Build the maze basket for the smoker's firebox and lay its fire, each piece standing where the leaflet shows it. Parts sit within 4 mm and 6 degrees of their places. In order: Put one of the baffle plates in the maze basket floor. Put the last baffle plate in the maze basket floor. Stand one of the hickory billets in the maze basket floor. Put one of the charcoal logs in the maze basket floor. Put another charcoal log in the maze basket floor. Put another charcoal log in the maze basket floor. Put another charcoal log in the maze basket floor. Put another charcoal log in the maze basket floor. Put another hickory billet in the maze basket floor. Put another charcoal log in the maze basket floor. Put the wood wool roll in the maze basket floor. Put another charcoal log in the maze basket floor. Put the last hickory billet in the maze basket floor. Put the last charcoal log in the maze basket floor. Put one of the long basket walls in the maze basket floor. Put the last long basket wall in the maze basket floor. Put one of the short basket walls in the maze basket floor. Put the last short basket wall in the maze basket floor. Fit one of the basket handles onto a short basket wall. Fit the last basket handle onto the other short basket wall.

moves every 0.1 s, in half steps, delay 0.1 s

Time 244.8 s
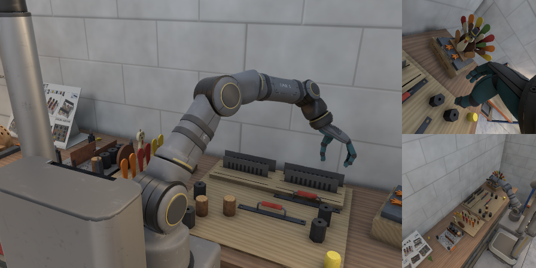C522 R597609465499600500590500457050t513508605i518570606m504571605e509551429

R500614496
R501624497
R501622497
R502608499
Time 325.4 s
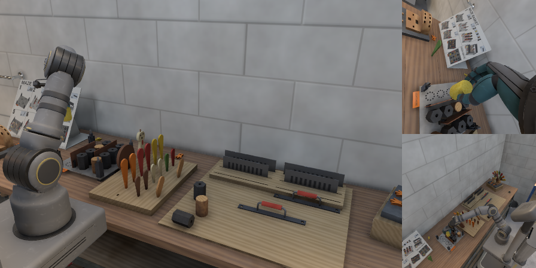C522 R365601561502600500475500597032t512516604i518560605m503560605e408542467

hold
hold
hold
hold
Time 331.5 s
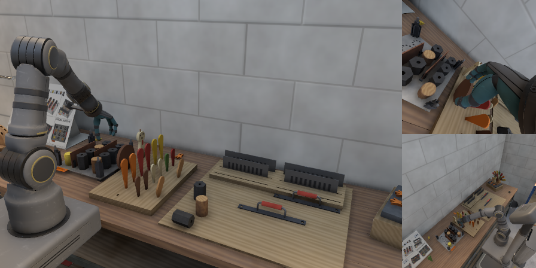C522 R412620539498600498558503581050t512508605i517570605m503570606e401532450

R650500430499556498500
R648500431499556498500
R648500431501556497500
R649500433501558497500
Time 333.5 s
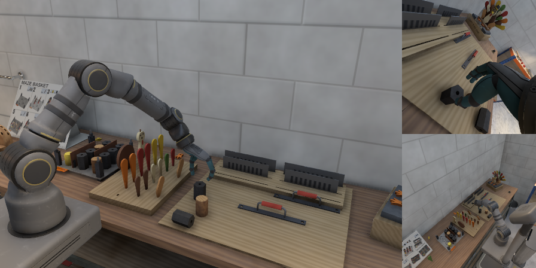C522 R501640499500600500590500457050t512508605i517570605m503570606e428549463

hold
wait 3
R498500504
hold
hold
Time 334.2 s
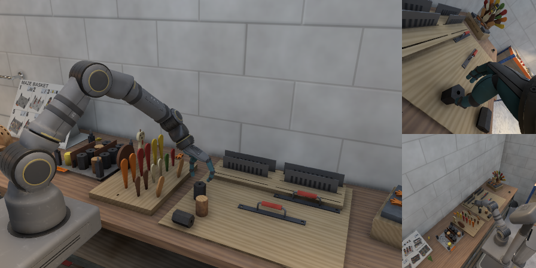C522 R500641499500600500590500456050t512508605i517570605m503570606e428549464

hold
hold
R499512498498498501500
R498524497498496501500
R498538497
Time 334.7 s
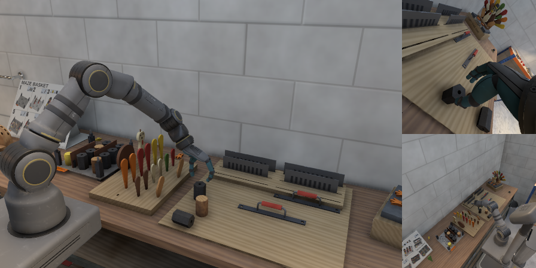C522 R500641499500600500590500457050t512508605i517570605m503570606e428549464

R499542498t500503500i500497500m500497500
R499538498t500505500i500495500m500495500
R501532497m500495500
Rt500505500i500495500m500494500
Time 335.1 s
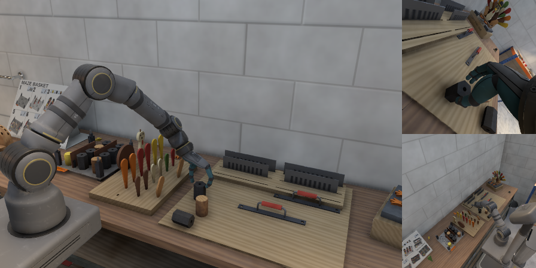C522 R500648499500600500591500458042t512512605i517566605m503566606e429552466

Rt500504500i500495500m500494500
R500504500t500504500i500495500m500494500
Rt500499500i500495500m500494500
Rt500502499i500499499m500499499
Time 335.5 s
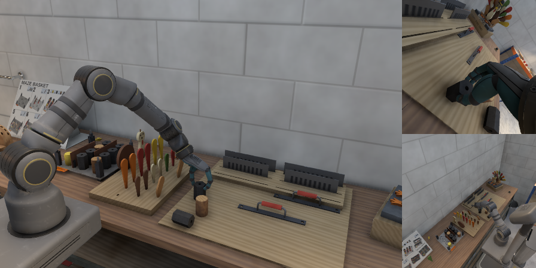C522 R500649498500600499591500458036t512513605i517562606m503561606e429553466

Rt501508499i500497499m500498499
R501498502t501514498i500495499m500498499
R500478500t501514498i500493499m500496499
R501452502i500492499m500494499
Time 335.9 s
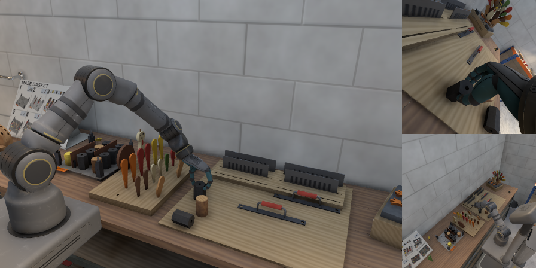C522 R500649498500600500591500458034t513515604i518562605m503562606e429553466

R500418500500496500500i500491499
R497392502500492500500
R482374509500480500500
R464368521500468500500
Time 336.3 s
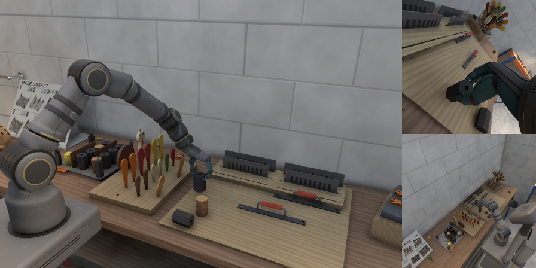C522 R499635499500600500592500461034t513515605i518561606m503561606e425546461

R434378538500456500500
R409396551500450500500
R389416561498446501500
R378432566498446501500
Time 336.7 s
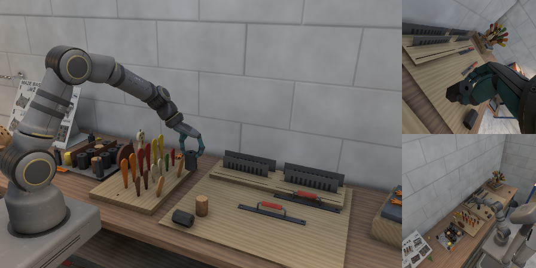C522 R488618505500600500599500484034t513515605i518561606m503561606e416537453

R373440569498446501500
R372444570500446500500
R372446570500446500500
R370450571500446500500
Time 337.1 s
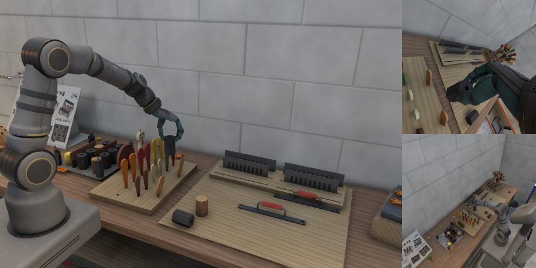C522 R471610515500600499600500509034t513515605i518561606m503561606e409533448

R370454571498446501500
R366462573498446501500
R365468574498446501500
R365476574501448502500
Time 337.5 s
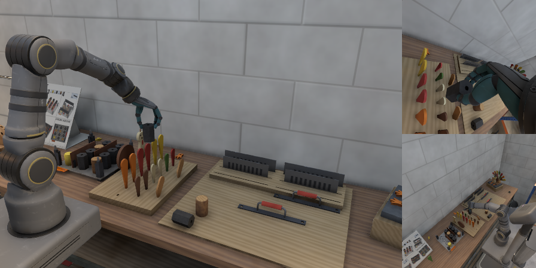C522 R449603527501600499592500540034t513515605i518561606m503561606e402531444

R365486574501448502500
R363496575501446502500
R363506575500446500500
R365516574500446500500
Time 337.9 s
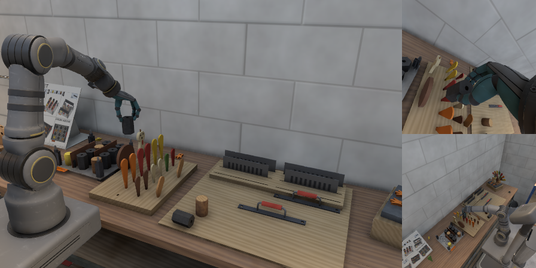C522 R428602538501600499577500564034t513515605i518561606m503561606e400531446

R366524573500446500500
R366532573501446502500e509518551
R368540572501446502500
R370546571501446502500
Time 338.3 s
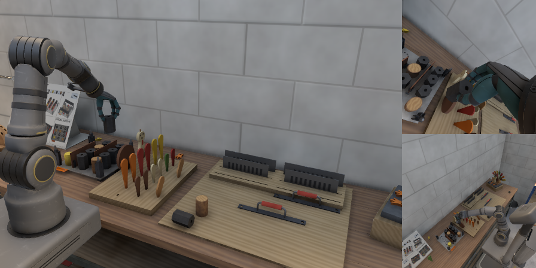C522 R407606550502600499556500583034t513515605i518561606m503561606e400534453

R372550570501446502500
R372552570501446502500
R372554570501446502500
R373556569501446502500
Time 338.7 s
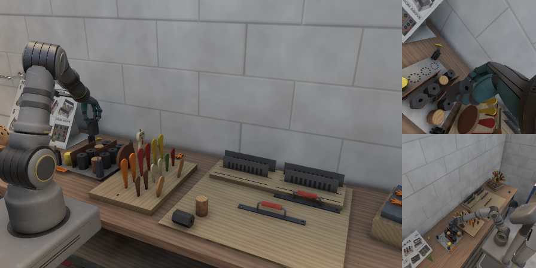C522 R388614561501600499531500595034t513515605i518561606m503561606e401539464

R384562564500446500500t499513498
R396566557500448500500
R424568544500456500500
R447566529501464502500
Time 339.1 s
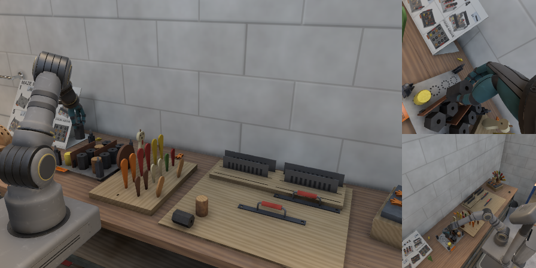C522 R371623570502600499504501600034t511515605i518561606m503561606e399548476

R472548516
hold
Rt502513498m501494498
hold
